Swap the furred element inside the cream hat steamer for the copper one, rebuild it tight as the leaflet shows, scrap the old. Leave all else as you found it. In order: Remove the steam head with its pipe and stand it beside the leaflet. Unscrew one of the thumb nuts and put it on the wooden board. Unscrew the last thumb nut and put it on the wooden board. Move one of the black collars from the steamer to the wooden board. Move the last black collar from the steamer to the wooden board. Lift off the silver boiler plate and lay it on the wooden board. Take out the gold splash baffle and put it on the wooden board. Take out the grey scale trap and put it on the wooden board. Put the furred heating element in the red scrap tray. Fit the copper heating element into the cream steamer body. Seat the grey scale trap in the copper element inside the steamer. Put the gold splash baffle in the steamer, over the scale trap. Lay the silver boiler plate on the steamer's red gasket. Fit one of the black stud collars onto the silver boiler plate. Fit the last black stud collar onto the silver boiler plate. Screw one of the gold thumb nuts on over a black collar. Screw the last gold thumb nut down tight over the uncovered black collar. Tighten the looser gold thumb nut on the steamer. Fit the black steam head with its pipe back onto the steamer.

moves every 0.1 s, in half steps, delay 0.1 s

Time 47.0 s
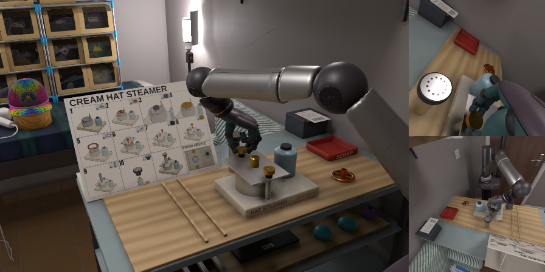C524 R522614489500600500597500524022t515528624i524565625m506566625r490540563l479539557e563551422

R504498498500398500500l500500497e568422456
R504498498500378500500r500500497l500500498
R504498498500370500500t500513497l500500498
R504498498501368502500t500515496i499493499m500494498r500501497l500501498
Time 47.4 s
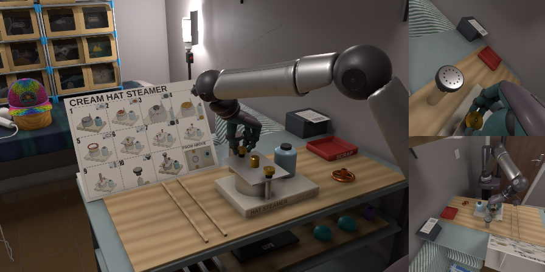C524 R523614489500600500575500567022t516528624i524564625m506565625r491540560l479539554e572541416

R506498498501366502500t500517495i499492498m500493497l500501498
R506498498501368502500t501518494
R506498498503372501500r499501499l500501499
R506498499503384501500t500518495r499501499
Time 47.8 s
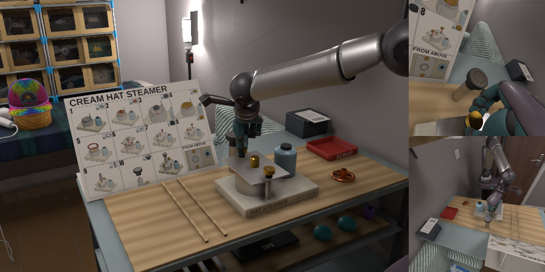C524 R523614489500600499506501600021t516528624i524564625m506565625r491541557l479540552e589530410

R506498499501392502500
R505498502501398502500
R505500502501400502500m500492497r500501499l500501499
R505500502501400502500e582530595
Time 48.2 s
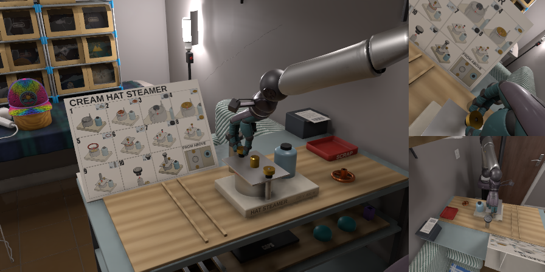C524 R523614488501600499443501582021t516529624i524564625m506566625r490542557l478541552e602528414

R505500502499392503500
R505498502497382503500
R503496503497374503500
R503496503497370503500
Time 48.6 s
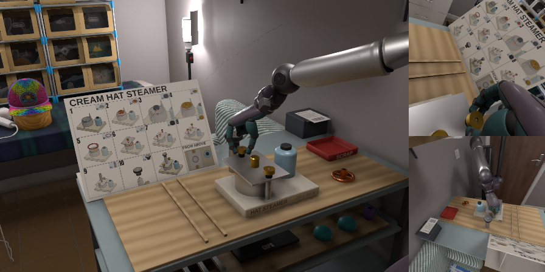C524 R523614488502600500406502533021t515529624i524564625m506566625r490542556l478542551e616534431

R503496503497368503500
R503496503497368503500
R503498503498368501500
R503498503498378501500
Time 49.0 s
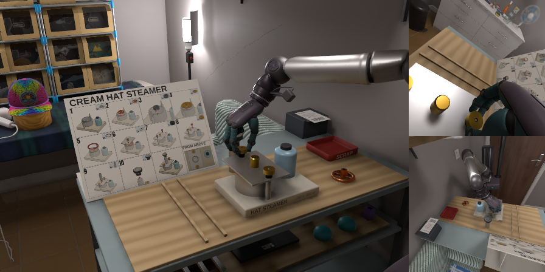C524 R523614489501600501409501458021t515529624i524564625m506565625r490542556l478542551e618552453

R503498501498416501500
R503498501497456499500
hold
R503498501497496499500t499517494r500501500
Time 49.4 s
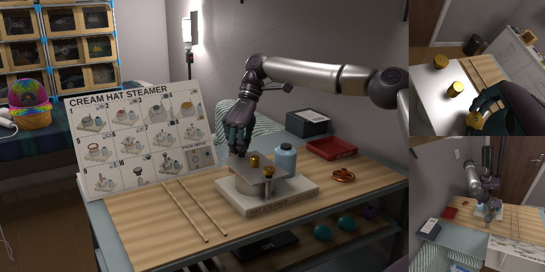C524 R523614489500600501445500417021t516529624i524564625m506566625r490542556l478542551e606564460

Rt498514496i499493498m500493498
Rt498511496i499494498m500494498
R502498499t499505499i499497499m500497499
Rt501500500i499500500m500500499r500499500
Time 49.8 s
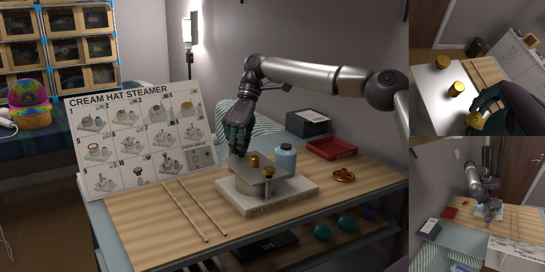C524 R523614489500600500446500416021t515529624i524565625m506566625r490543556l478542551e605565461

Rt501498500i500502500m500502500
Rt500496500i500504500m500504500
Rt500497500
Rm500501500
Rt500499500i500502500r500499502l500499501
Ri500501500r500498506l501498505
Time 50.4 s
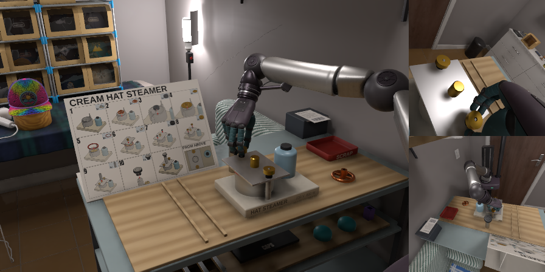C524 R523614489500600500446500416030t516525624i524569625m506570625r490542556l478542551e604565461

R504498498500526500500l500498504
R502498499502568499500m500501500l501498506
R504498498502606499500r500500502
R503498497501624502500r500500502l501500504
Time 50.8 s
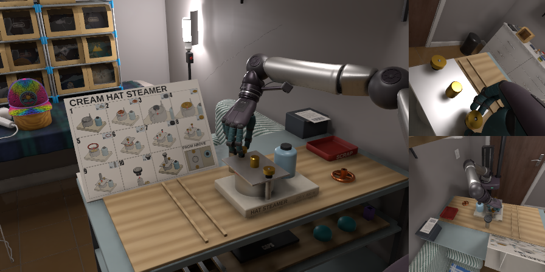C524 R523614489501600500435500424031t516524624i524570625m506569625r490540562l478539555e609562459

R503498497501632502500r500500502l500500502
R501500497501632502500r500500502
R501500497501632502500r500500502l500500501
R501500497501630502500r500500502
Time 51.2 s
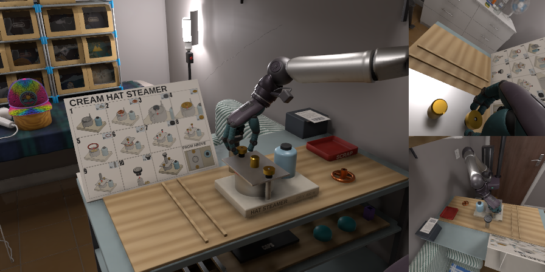C524 R523614489502600500401502488031t516524624i524570625m506570625r490540564l479539559e620545445

R501498497503624501500
R502496499503614503500
R502492499503608503500
R502492499503604503500
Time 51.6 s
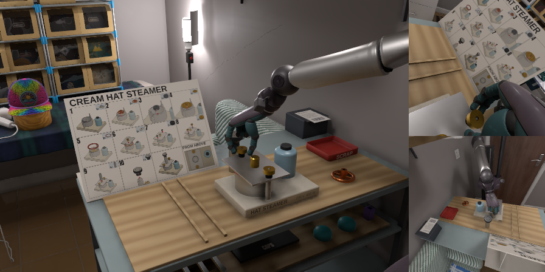C524 R523615489502600499418502558031t516524624i524570625m506570625r490540566l479539560e610530423

R500492500503602501500e428492438
R500492500504606500500e428504459
R499494503504616498500
R500496500504624498500
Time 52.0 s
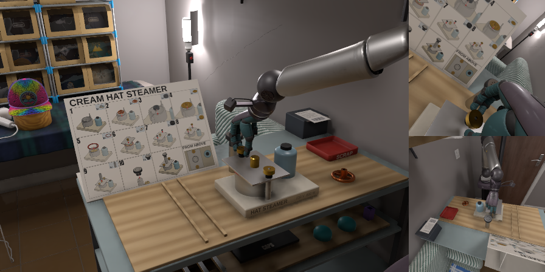C524 R523614488500600498466502594031t516524624i524570625m506570625r490540566l479539560e598528411

R498496501504630498500
R500496500504632498500
R499496498503634497500
R501498497501634497500
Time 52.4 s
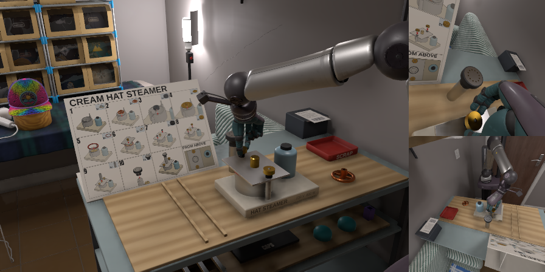C524 R523614489499600499539501592031t515524624i524570625m506570625r490540566l479539560e582534411

R501498497499632498500
R501498497499616498500
R500498496499576498500
hold
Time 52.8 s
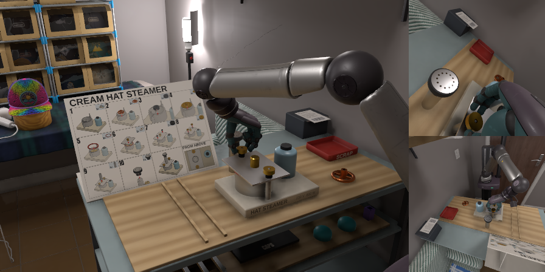C524 R523614489499600500592501539032t515524624i524570625m506570625r490540566l479539560e566547419

hold
hold
hold
Rt500503500i500497500m500497500
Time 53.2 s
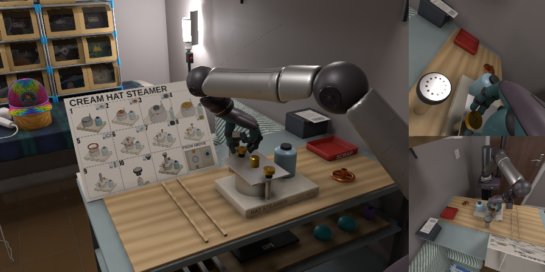C524 R523614489500600500597500524032t515524624i524570625m506570625r490540566l479539560e563551421

Rt500505500i500495500m500495500
hold
Rt499504500i500495500m500495500
Rt500502500i499499500m500499500
Rt500509498i499496499m500496499r500500498l500500498
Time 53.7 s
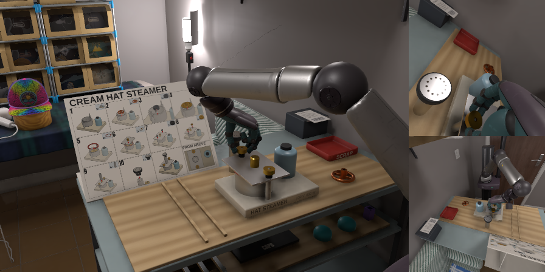C524 R523614489500600500597500524024t515527625i524566626m506566626r490540566l479539560e563551422

R502500499t501516495i499493497m500493497r500500497
Rt501518494i499491497m500492496l501500497
R504500498500498500500t501519494i499490497m500490496r500500497l501501497
R504498500500466500500t501518495r500500497
R504498500500422500500r500500497l500500498e550438463
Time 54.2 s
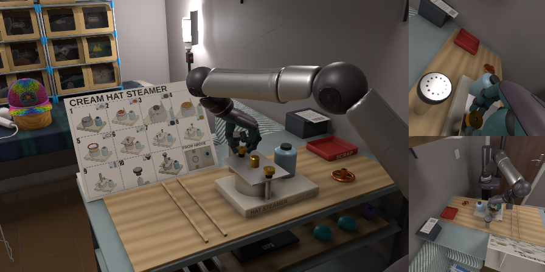C524 R522614489500600500597500526021t516529624i524565625m506566625r490540562l479540556e563551422

R504498500501388502500r500500497l500500498
R504498498501374502500
R504498498500370500500t502519494m499492497r500501497l500501498
R504498498502368499500
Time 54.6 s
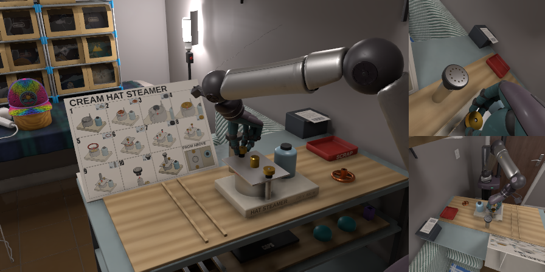C524 R523614489500600499563501578021t515528624i524563625m506565625r491540559l479540554e573539414

R504498498502368499500
R506498498501370502500i498493498r499501499l500501498
R506498499501378502500
R506498499501386502500
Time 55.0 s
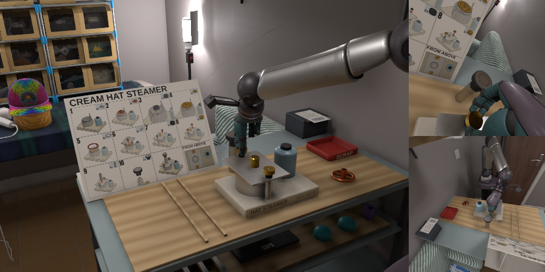C524 R523614489501600499490501600021t516529624i524564625m506565625r490541557l478541552e590530410

R504498500501394502500t500518494i499491497r500501499
R505500502501400502500e576506561
R505500502499402503500
R505500502499398503500
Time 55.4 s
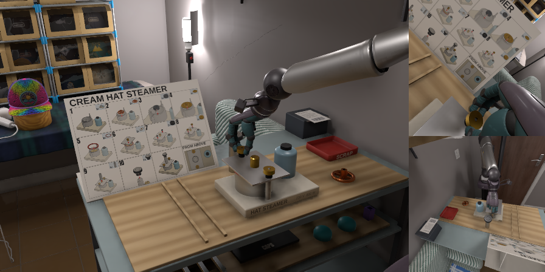C524 R523614488502600500433501575021t516529624i524565625m505565625r490542556l478541551e603528415

R503498503497390503500
R503498503497380503500
R503496503497374503500
R503496503497370503500
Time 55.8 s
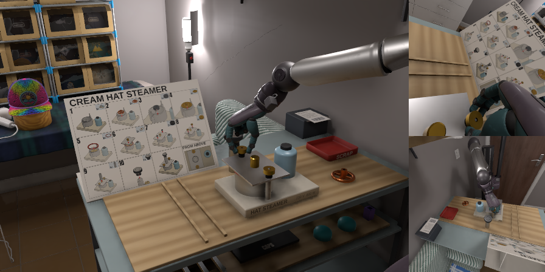C524 R523614489502600501402502518021t516529624i524564625m505565625r490542556l478541551e616535432

R503496503497368503500
R503496503496368502500
R503498501496368502500
R503498501496388500500t499518494i499491498r500501500
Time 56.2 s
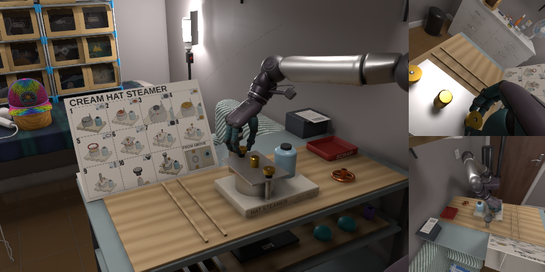C524 R523614489500600502417501444021t517529624i524565625m506565625r490542556l478541551e617552453

R503498501496428500500
hold
hold
hold
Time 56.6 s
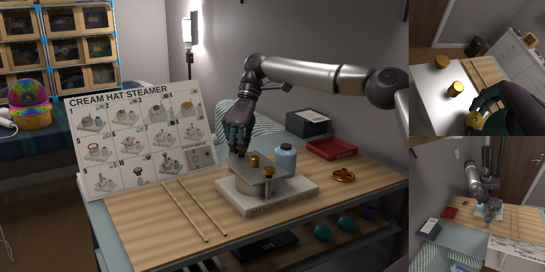C524 R523614489500600500446500416021t516529624i524564625m506565625r490543556l478542551e605564460

hold
Rt499510498i499495499m500495499
Rt500501500i500499500m500499500
Rt500498500i500502500m500502500
Rt500496500i500504500m500504500
hold
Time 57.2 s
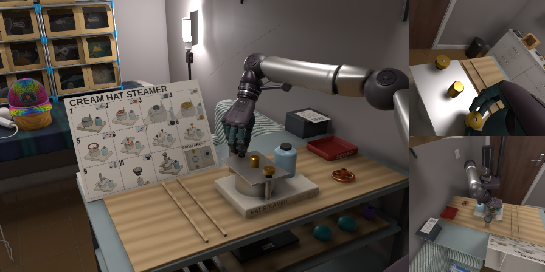C524 R523614489500600500446500416024t516527624i525566626m506566625r490543556l478542551e604564460

Rt500498500
Rt500499500i500501500r500500503l501498502
Rt499499500r500500504l500498505
R503498497500520500500i499501500r500499504l500499504
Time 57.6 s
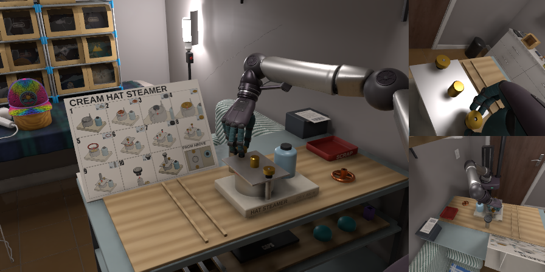C524 R523614489500600500446500416030t516525624i524569626m506570625r490543558l479540552e604564460

R503498497500560500500r500496505l500499503
R504498498502598499500m501500500r500497504l500500502e590430461
R504498498501622502500r500498504
R501498497501630502500l501500502
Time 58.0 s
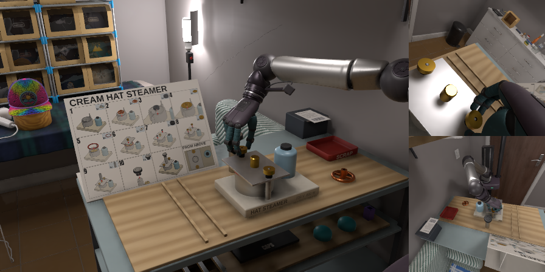C524 R523614489501600500414501448031t515524624i524570626m506570625r490540564l478539557e616555455

R501500497501632502500l501500502
R501500497501632502500r500501501
R502500499501630502500r500501501l500500502
R502498499503626501500
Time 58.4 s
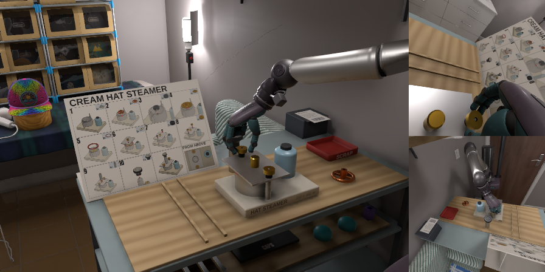C524 R523614489502600499401502514031t515524624i523570626m507570625r490540565l479539558e619541441

R502496499503616501500
R501494497503608503500
R502492499503604503500
R502492499503602501500
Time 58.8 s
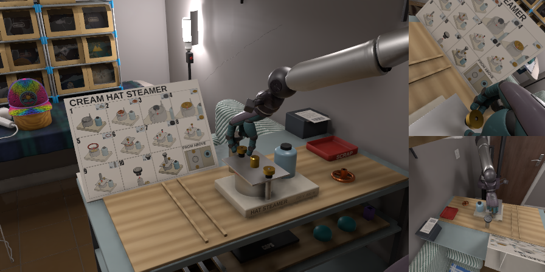C524 R523615489501600498432502573031t515524624i523570626m507570625r490540566l479539560e607529419

R500492500503604501500
R500494500504614500500
R500496500504624498500e413526489
R500494500504630498500
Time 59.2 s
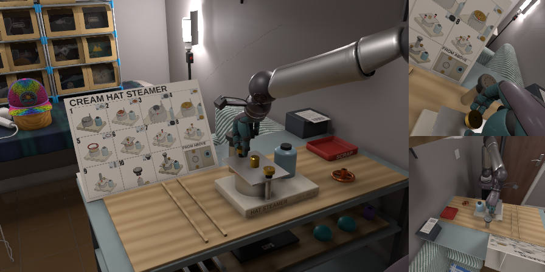C524 R523614489499600498488502599031t515524624i523570626m507570625r490540566l479539560e594528410

R501496502503632497500
R500496500503632497500
R499498498501632497500
R499498498501632497500
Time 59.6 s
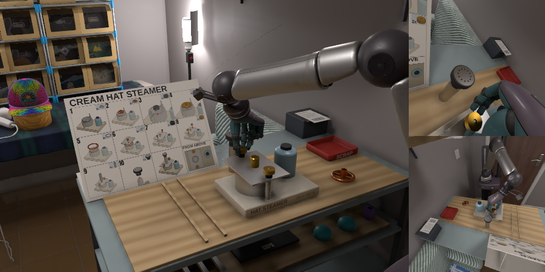C524 R523614489499600500561501579032t515523624i523570626m507570625r490540566l479539560e578536412

R500500496499622498500
R500500496499586498500
hold
hold
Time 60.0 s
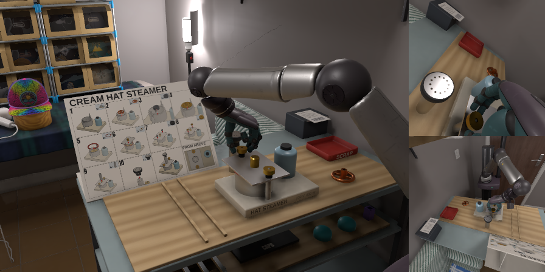C524 R522614489500600500596500528032t515523624i523570626m507570625r490540566l479539560e564550420

hold
hold
Rt500501500i500498500m500498500
Rt500505500i500494500m500495500
Rm500495500
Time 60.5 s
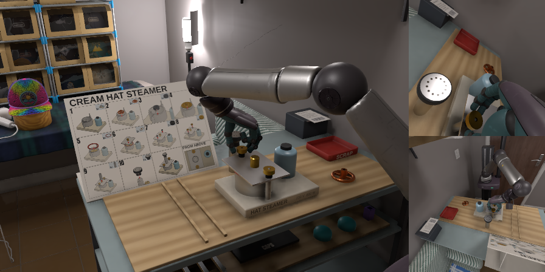C524 R522614489500600500597500525031t515523624i523570626m507569625r490540566l479539560e562552421

Rt500504500i500494500m500495500
Rt500501500i500498500m500498500
Rt501508498i499496498m499496498r500500499l500500499
Rt501515496i499493498m499493497r500500497l500500497
Rt502519495i499491497m499491496l501500497
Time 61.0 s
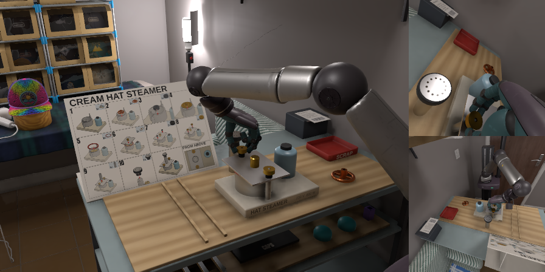C524 R523614489500600500597500525023t515527624i524565625m506566626r490540566l479539559e562552421

Rt501517495r500500497
R504498498500474500500t501515496r500500497l501501498
R504498498500432500500t500511497i499492498m500492497l501500498
R504498498501394502500i499493498r500500497l500500498e570418450
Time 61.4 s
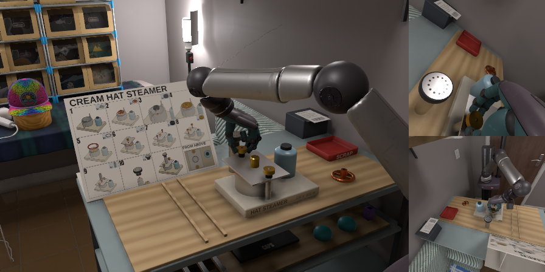C524 R522614489500600500595500532022t516529624i524564625m506565625r490540562l479540556e563551421

R504498498501376502500t500513496r500500497l500500498
R504498498500370500500t500515496i499492498m500492497l500500498
R504498498500368500500t501518495m500491497r500501497l500501498
R504498498500366500500i499491498l500501498
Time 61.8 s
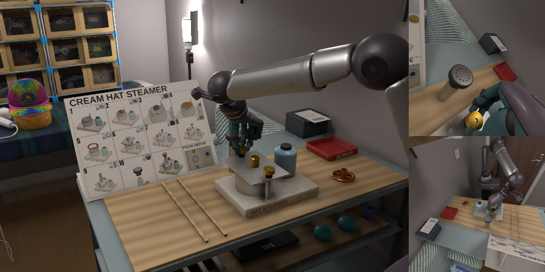C524 R523614489500600499551501586022t515528624i524564625m506565625r491540559l479540553e576537412

R506498498501368502500
R506498498503374501500r499501499l500501499
R506498498503384501500
R506500499501392502500
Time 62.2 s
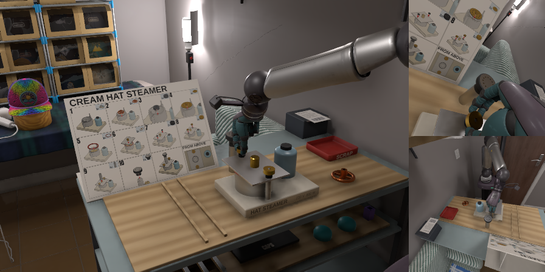C524 R523614489501600499477501597021t516528624i524564626m506565625r490541557l478541551e593529409

R506500499501398502500i498491497r500501499
R505500502501402502500e578514575
R505500502499400503500
R505500502499390503500
